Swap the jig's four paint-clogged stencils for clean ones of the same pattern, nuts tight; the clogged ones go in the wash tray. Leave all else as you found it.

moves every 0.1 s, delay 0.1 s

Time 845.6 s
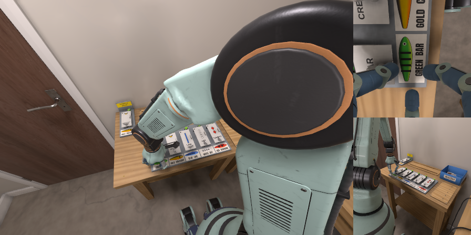C549 R478645310500600500474500403031t500475648i520511647m480511647e524516279 E484550

R489501511t500505498
R493501514
R499500515t500497500
R505500514t500495502
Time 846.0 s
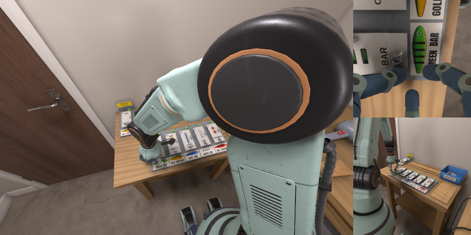C549 R474645314500600500475500403025t500484644i520511647m480511647e522518281 E484550

R510501511t500493503
R513501507t500492503
R514501501t500490503
R514501496t500490503
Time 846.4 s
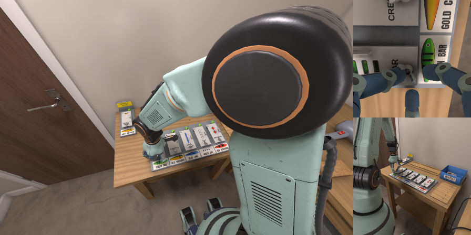C549 R478645317500600500475500403027t500481645i520511647m480511647e523518282 E484550

R511500491
R506500488
R500500487t500502500
R495500487t500504500
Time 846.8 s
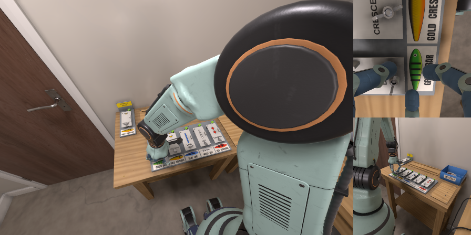C549 R482645313500600500475500403034t500471648i520511647m480511647e526516280 E484550

R491500490t500506499
R487500494t500507498
R486500500t500508498
R484500505t500507498
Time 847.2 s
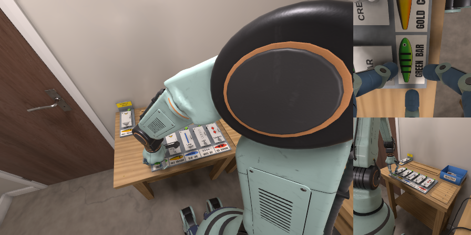C549 R478645310500600500474500403031t500475648i520511647m480511647e524516279 E484550

R488501510t500505498
R493501514t500502499
R499500515
R504500514t500496502
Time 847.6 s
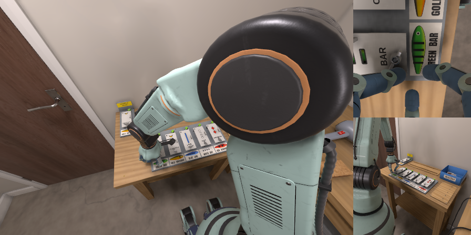C549 R474645314500600500475500403025t500483644i520511647m480511647e522518281 E484550

R509501511t500494502
R512501508t500492503
R514501502t500491503
R515501497t500490504
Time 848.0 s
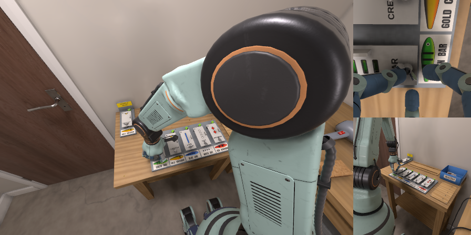C549 R478645317500600500475500403026t500483645i520511647m480511647e523518282 E484550

R513501492t500491503
R508500489
R502500487
R496500487t500503499
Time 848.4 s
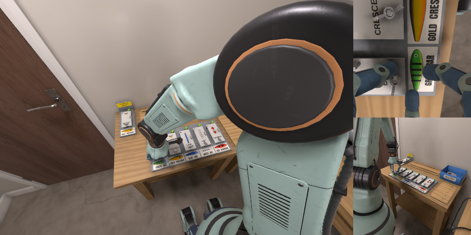C549 R482645313500600500475500403034t500470649i520511647m480511647e526516280 E484550

R491500489t500505499
R487500493t500507498
R486500499t500508498
R485500505t500508498
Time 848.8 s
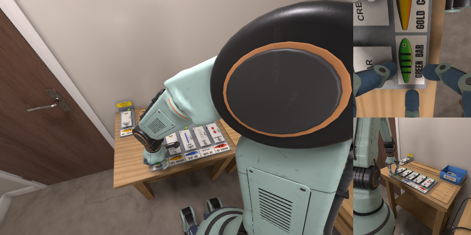C549 R478646309500600500474500403032t500473648i520511647m480511647e524516279 E484550

R487501510t500506498
R491501513
R498500515t500499500
R503501514t500496501
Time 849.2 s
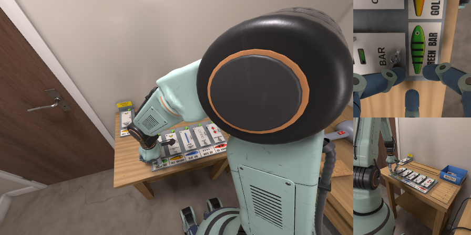C549 R474646313500600500475500403025t500483644i520511647m480511647e522518281 E484550

R508501512t500494502
R512501508t500493503
R514500503t500491503
R514500500t500491503
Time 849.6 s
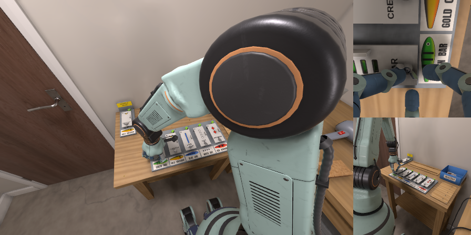C549 R478646317500600500475500403026t500483645i520511647m480511647e523518282 E484550

R508502503t500492503
R500502508
R497501507t500501500
Rt500502499
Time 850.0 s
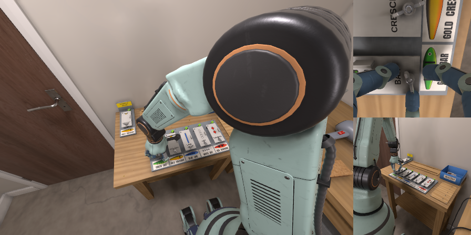C549 R480646319500600500475500403032t500474648i520511647m480512647e524518283 E484550

Rt500502499
Rt500502499
R500500500500502500500t500506500i495497500m505497500
R499500500500515500500
R499500500500526500500t500505500m502499500
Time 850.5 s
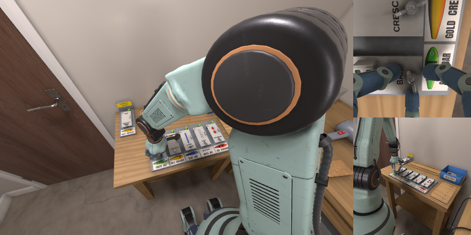C549 R479646319500600500474500403029t500477647i519511647m480511647e523518283 E484550

R500500500500521500500t500506500i495497500m499501500
R500500501500510500500t500506500i495497500
R500500500500504500500t500500499i495497500m498501500
R500500499500504500500t500499499i495497499
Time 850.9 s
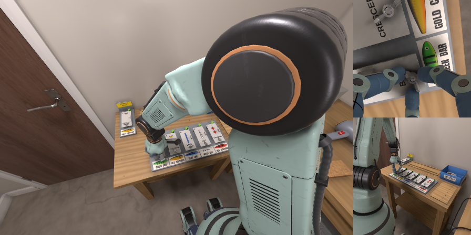C549 R479646319500600500448500414019t500483647i513508647m482511647e523518283 E484550

R500501499500507500500i495497499
R500500500500512500500t500505498i496498498m505497498
R500500500500519500500t500511496i490495494m511493495
R500500500500525500500t500515494i486492491m515491492
